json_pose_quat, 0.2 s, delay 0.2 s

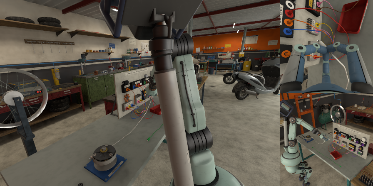R 428 -326 1014, 60 -51 -62, -56 28 -78, 1, tips 0 -7 130, 8 3 133, -9 4 133. Base. Camera -187 489 1333, 63 -72 -28, -76 -65 -5
{"arm": {"position": [0.428, -0.326, 1.014], "rotation": [0.153, -0.437, 0.786, -0.409], "gripper": 0.001, "thumb": [0.000, -0.007, 0.130], "index": [0.008, 0.003, 0.133], "middle": [-0.009, 0.004, 0.133]}, "base": [0.000, 0.000, 0.000]}

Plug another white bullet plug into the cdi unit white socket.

{"arm": {"position": [0.428, -0.418, 1.047], "rotation": [0.156, -0.538, 0.717, -0.415], "gripper": 0.000, "thumb": [0.000, -0.002, 0.127], "index": [-0.004, -0.002, 0.124], "middle": [0.002, -0.001, 0.124]}}
